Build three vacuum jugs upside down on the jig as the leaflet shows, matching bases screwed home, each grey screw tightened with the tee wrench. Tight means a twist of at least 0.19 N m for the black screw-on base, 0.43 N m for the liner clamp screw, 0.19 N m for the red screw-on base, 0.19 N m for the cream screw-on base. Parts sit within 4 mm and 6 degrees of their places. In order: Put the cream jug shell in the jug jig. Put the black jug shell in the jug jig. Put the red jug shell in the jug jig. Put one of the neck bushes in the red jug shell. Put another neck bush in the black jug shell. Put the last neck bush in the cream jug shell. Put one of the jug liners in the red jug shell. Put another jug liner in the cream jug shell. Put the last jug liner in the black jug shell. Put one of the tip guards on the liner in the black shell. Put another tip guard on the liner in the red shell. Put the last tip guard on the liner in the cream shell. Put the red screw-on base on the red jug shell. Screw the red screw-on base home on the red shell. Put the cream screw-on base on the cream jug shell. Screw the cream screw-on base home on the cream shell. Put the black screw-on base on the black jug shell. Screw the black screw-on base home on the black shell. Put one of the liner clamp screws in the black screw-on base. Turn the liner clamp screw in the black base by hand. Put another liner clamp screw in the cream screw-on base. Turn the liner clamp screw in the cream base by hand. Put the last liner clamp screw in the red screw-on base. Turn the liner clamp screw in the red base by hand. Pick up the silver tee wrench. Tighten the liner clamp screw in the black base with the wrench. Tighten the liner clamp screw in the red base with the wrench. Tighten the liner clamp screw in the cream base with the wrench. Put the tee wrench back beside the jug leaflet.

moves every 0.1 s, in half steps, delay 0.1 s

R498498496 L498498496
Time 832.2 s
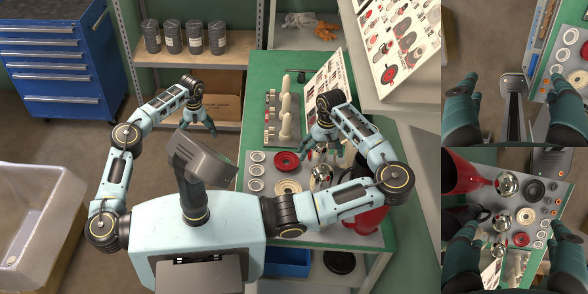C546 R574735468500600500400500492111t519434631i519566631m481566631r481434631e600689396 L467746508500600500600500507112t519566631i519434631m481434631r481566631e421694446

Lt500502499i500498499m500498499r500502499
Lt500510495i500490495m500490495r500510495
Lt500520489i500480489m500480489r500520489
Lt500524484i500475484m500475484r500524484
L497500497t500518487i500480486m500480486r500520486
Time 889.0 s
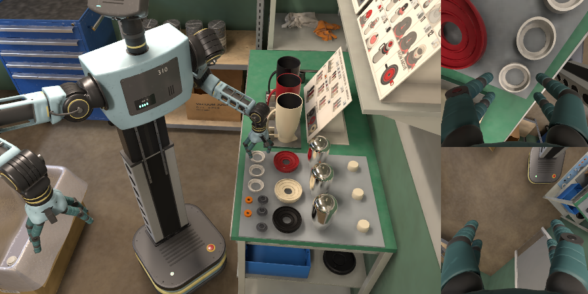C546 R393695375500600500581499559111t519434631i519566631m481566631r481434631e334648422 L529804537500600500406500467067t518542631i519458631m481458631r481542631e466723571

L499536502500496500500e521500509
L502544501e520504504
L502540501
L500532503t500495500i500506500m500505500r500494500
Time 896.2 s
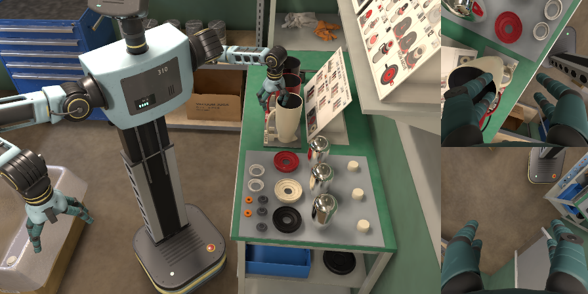C546 R394695375500600500581500559111t519434631i519566631m481566631r481434631e334648422 L542750549501600501405501468068t519542631i519458631m481458631r481542631e478709588

L454626405e490530474
L459642417497500500500e491534470
L461648421e494538464
L461650424e497542456
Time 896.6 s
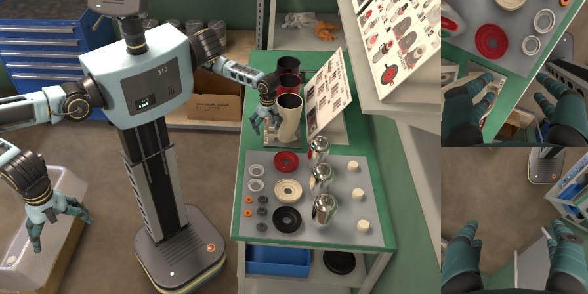C546 R393695375500600500581500559111t519434631i519566631m481566631r481434631e334648422 L535770534500600501406500467068t519542631i519458631m481458631r481542631e477714584

L461648424e510538459
L465636429e536526472
L468620438e548518480
L476592457e549510488
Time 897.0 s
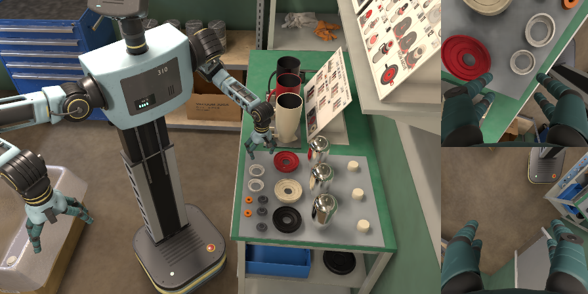C546 R393695375500600500581499559111t519434631i519566631m481566631r481434631e334648422 L529793521500600501406500467068t519542631i519458631m481458631r481542631e479721577

L483564473e541502495
L490536487e527498499
Le516498500
hold
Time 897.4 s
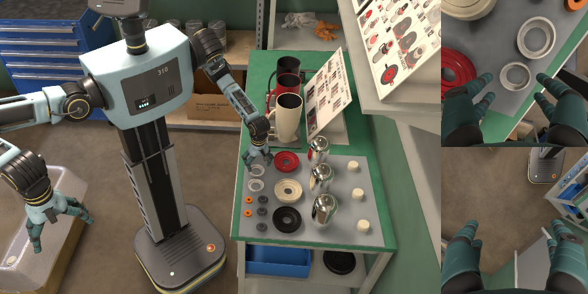C546 R394695375500600500581500559111t519434631i519566631m481566631r481434631e334648422 L527803517500600500406500467068t519542631i519458631m481458631r481542631e486722576

L499502502
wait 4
L500500503
hold
hold
L500510503500498500500
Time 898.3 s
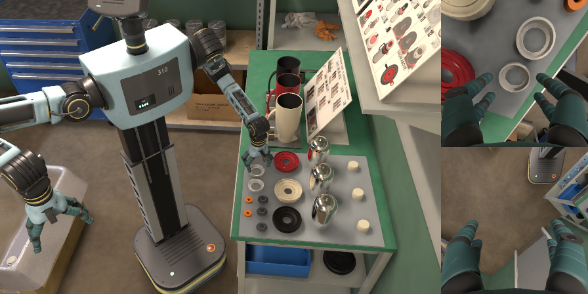C546 R393695375500600500581499559111t519434631i519566631m481566631r481434631e334648422 L526804516500600500406500467068t519542631i519458631m481458631r481542631e487722576

L500522503500496500500
L499536502
L499544502
L499540502500498500500
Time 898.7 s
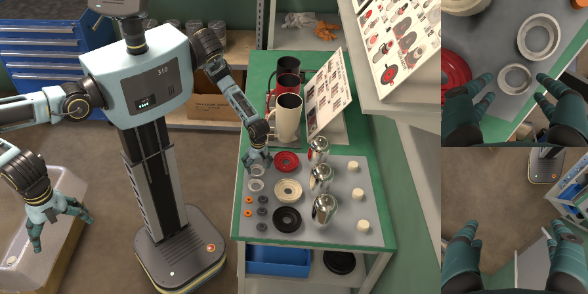C546 R393695375500600500581499559111t519434631i519566631m481566631r481434631e334648422 L526808517500600500406500466068t519542631i519458631m481458631r481542631e487722575

L500532503t500493500i500507500m500506500r500493500
L500520503500500500500t500498500i500503500m500503500r500497500
L500510503500502500500t500494500i500508500m500508500r500492500
L499502502498504499500t500495500m500505500
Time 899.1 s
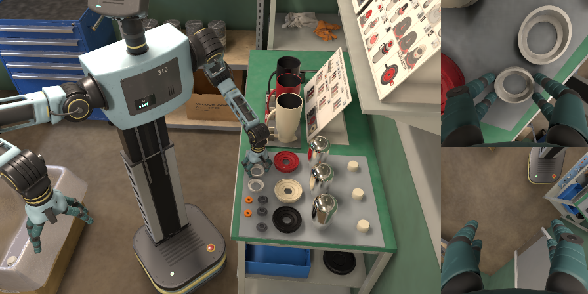C546 R394695375500600500581499559111t519434631i519566631m481566631r481434631e334648422 L526813517500600500406500465061t519538631i519461631m481461631r481539631e487724573

Lm500505500
Lt500500501i500500501m500505500r500500501
L502500501t500498500i500505500m500504500r500496500
Lt500493499i500511499m500509499r500490499
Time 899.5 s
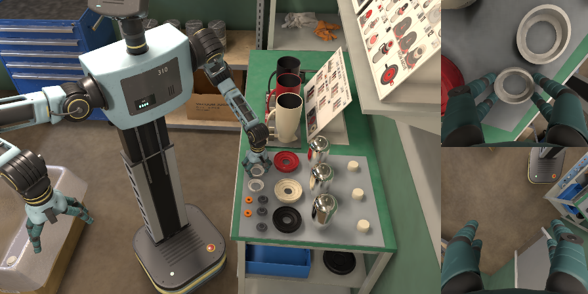C546 R393695375500600500581499559111t519434631i519566631m481566631r481434631e334648422 L526813517500600500406500467056t519536631i519463631m481466631r481536631e487724573

Lt500489498i500516497m500514498r500483497
Lt500489498i500516497m500515497r500483497
hold
L500490503
L500474503e496494507
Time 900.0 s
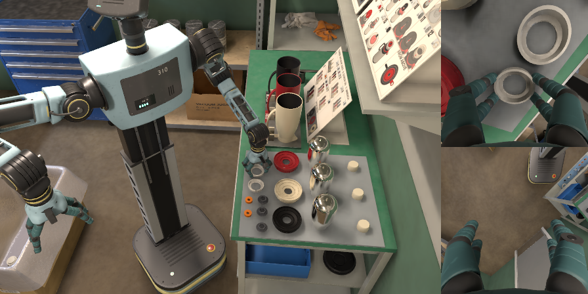C546 R393695375500600500581499559111t519434631i519566631m481566631r481434631e334648422 L526813517500600500406500467052t519534630i519466631m481467631r481534631e487724573

L507446511500498500500e496484520
L520414527500492500500e496472536
L532386542502486501500e497460547
L542368553502482501500e499454551
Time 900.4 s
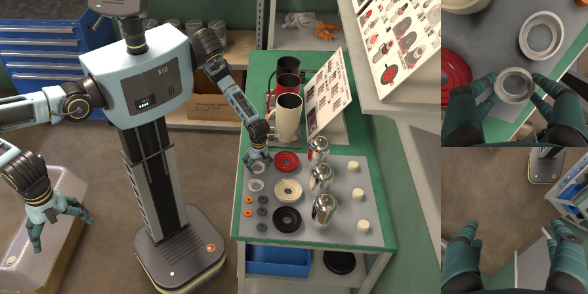C546 R394695375500600501581499559111t519434631i519566631m481566631r481434631e334648422 L528806518501600500406500465052t519534630i519466631m481467631r481534631e487721576

L547360559502480501500e499452548
L548358561500480500500e498456543
L550356562500480500500e498460534
L548356561502480501500e501468527
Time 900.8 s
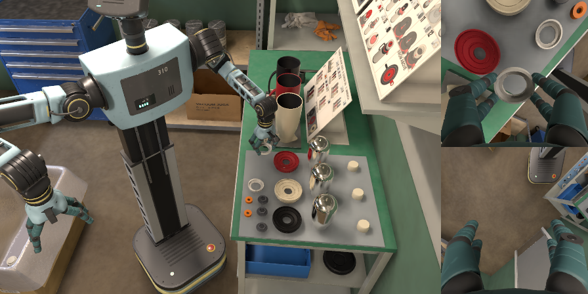C546 R394695375500600501581499559111t519434631i519566631m481566631r481434631e334648422 L535784526500600500410500456052t519534630i519466631m481467631r481534631e486714584

L550356562502478501500e508474519
L549356564502478501500e514480514
L554372576502474501500e515486510
L562400595502468501500e512488507
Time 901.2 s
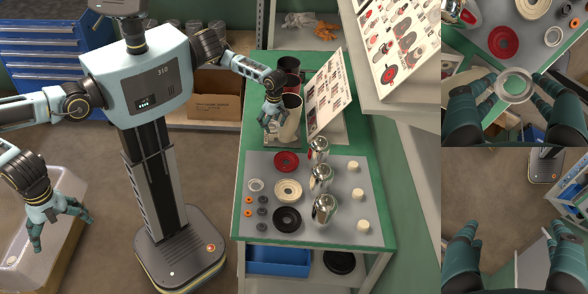C546 R393695375500600501581499559111t519434631i519566631m481566631r481434631e334648422 L543761536500600499416500445052t519534630i519466631m481467631r481534631e486709588

L569434617502462501500e511490506
L574462634502458501500e509490505
L572480645503454500500e511490506
L567490651503452500500e513488506
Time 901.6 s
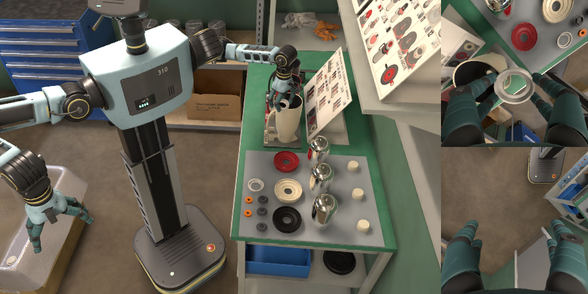C546 R394695375500600501581499559111t519434631i519566631m481566631r481434631e334648422 L553747553500600499428499431052t519534630i519466631m481467631r481534631e488708589

L560496656501452498500e515486507
L555498660501452498500e519484508
L547498660501452498500e524482509
L540498662503452500500e529478509
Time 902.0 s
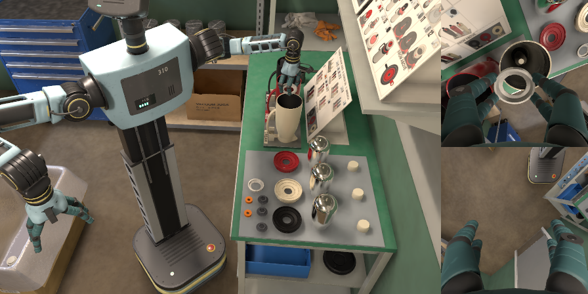C546 R394695375500600500581499559111t519434631i519566631m481566631r481434631e334648422 L564746577499600499449499414052t519534630i519466631m481467631r481534631e490706590

L531500663503452500500
L524500665504452498500
L519504666504454498500
L513508666504454498500
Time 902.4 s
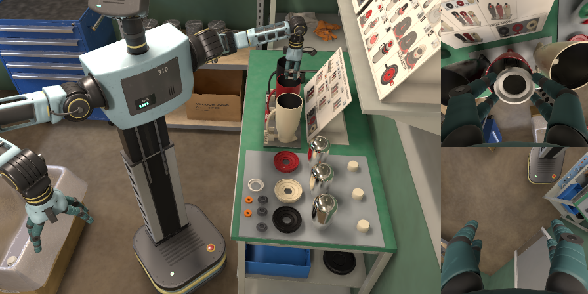C546 R394695375500600500581499559111t519434631i519566631m481566631r481434631e334648422 L570746603499600499473498404052t519534630i519466631m481467631r481534631e496701591

L505514657504458498500
L501518641504462498500
L497518614504468498500
L497514583504476498500
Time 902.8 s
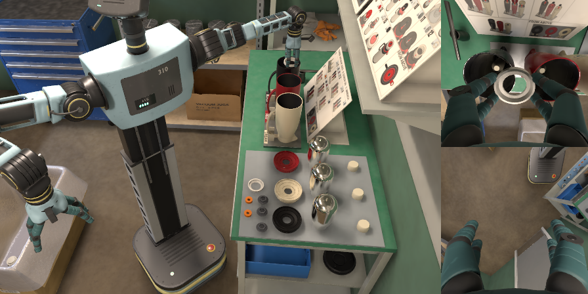C546 R394695375500600500581499559111t519434631i519566631m481566631r481434631e334648422 L572748628499600498496498400052t519534630i519466631m481467631r481534631e505694592

L496508551
hold
hold
hold
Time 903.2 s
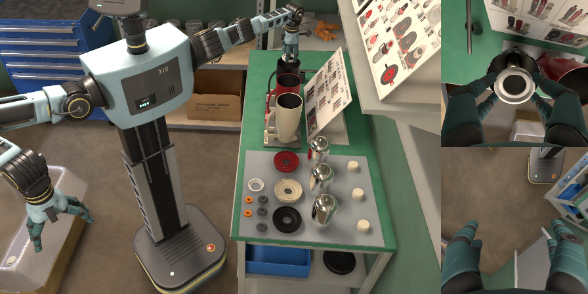C546 R394695375500600500581500559111t519434631i519566631m481566631r481434631e334648422 L572750639500600499507499400052t519534630i519466631m481467631r481534631e513688590

L497500503
hold
hold
L496508499
L494516498
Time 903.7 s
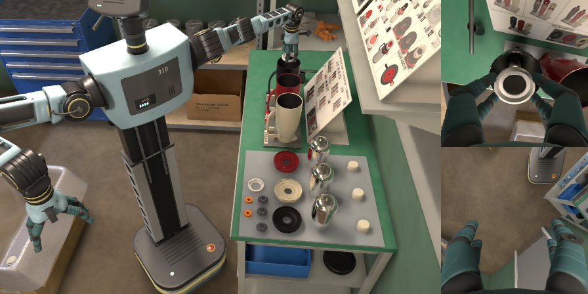C546 R394695375500600500581500559111t519434631i519566631m481566631r481434631e334648422 L572750639500600500507500400052t519534630i519466631m481467631r481534631e513688590

L494528498
L496534499
L497536500
L500530500t499493499i501512498m501511498r501489498
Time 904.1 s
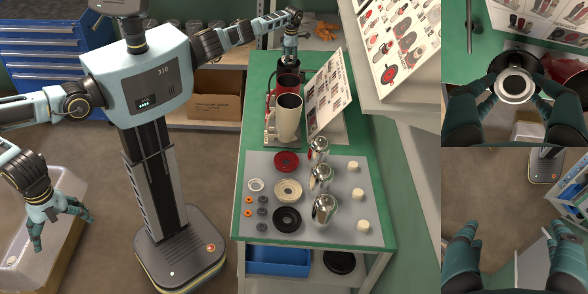C546 R394695375500600500581500559111t519434631i519566631m481566631r481434631e334648422 L571754639500600500507500400052t519534630i519466631m481467631r481534631e513690590

L500520500t500498500i500504500m500504500r500496500
L498508499t500501500i500499500m500499500r500501500
L497498500500502500500t500503500i500497500m500497500r500503500
L497488500
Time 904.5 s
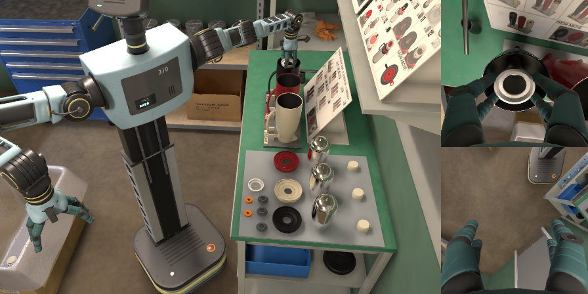C546 R394695375500600500581500559111t519434631i519566631m481566631r481434631e334648422 L571758639500600500507500400054t519535631i519464631m481466631r481535631e515690589

L497468500
L497454500e484498510
L497458500m500498500
hold
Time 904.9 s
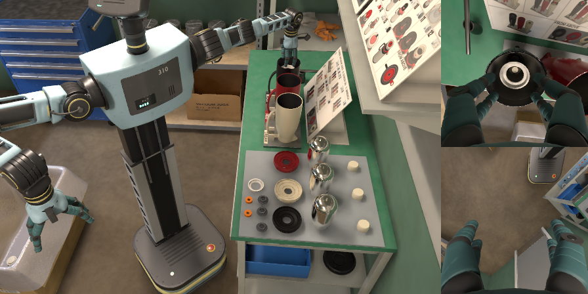C546 R394695375500600500581500559111t519434631i519566631m481566631r481434631e334648422 L571754639500600500506500400058t519537630i519463631m481464631r481537631e513690590

Lm500499500
hold
Lt500501501
hold
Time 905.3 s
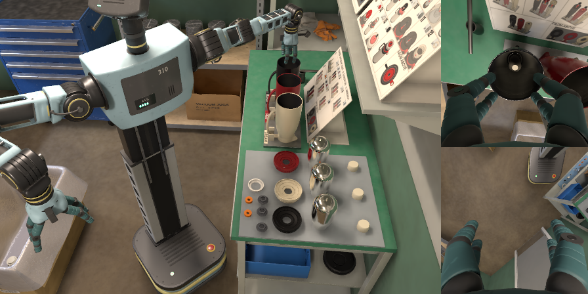C546 R394695375500600500581500559111t519434631i519566631m481566631r481434631e334648422 L571751639500600500506500400059t519537631i519462631m481463631r481537631e512690590

hold
L498498499
L500498497
L498498496
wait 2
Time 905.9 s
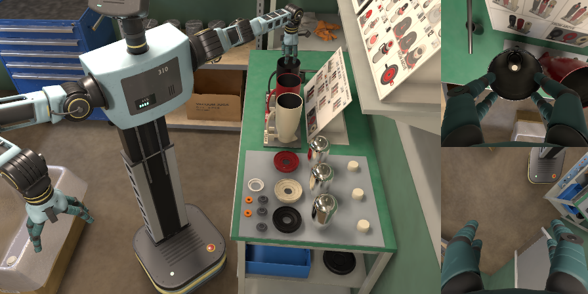C546 R394695375500600500581500559111t519434631i519566631m481566631r481434631e334648422 L571751639500600500506500400059t519538631i519462631m481463631r481537631e512690590

hold
hold
L494492485500504500500t499504500i500495500m500495500r500505500
L487484463500510500500
L474476422500520500500i500496500
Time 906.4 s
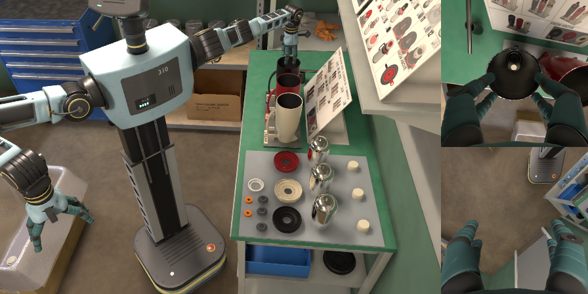C546 R394695375500600500581500559111t519434631i519566631m481566631r481434631e334648422 L571750638500600500505500400063t519540631i519461631m481461631r481539631e511690591

L459472386500530500500
L448478356500536500500e388560504
L443486339497540500500e397556493
L443496331496542502500e412550484
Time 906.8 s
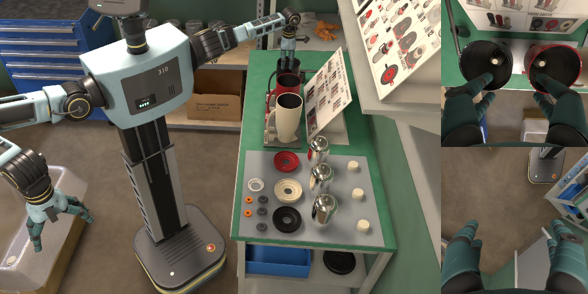C546 R394695375500600500581500559111t519434631i519566631m481566631r481434631e334648422 L565747620501600502489502401068t518542631i519458631m481458631r481541631e495698593

L444498329496544502500e426540483
L444502329495544503500e437532482
L443502331495544503500e448528481
L443502331495544503500e460524483
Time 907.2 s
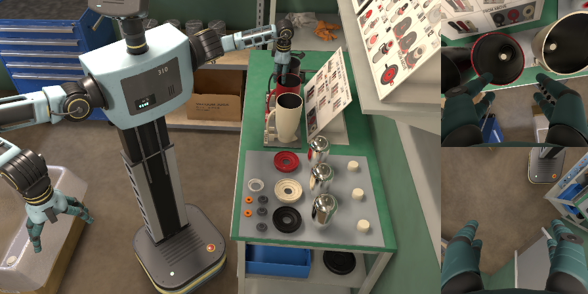C546 R394695375500600500581500559111t519434631i519566631m481566631r481434631e334648422 L556746593501600502466502406068t518542631i519458631m481458631r481542631e482705591

L443500331496544502500e472520484
L444500332496546502500e485518487
L446506333496544502500e497516487
L446528339496542502500e507516488
